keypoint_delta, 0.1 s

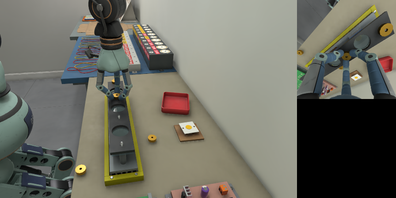R -96 313 535, 1 100 0, 86 -1 52, 18, tips 0 -16 146, 14 9 146, -16 8 147. Base. Camera 414, 1 52 85, 100 -1 0

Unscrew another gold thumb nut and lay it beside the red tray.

R502499501519500500478500499t499515492i482491490m522489487 B500500500
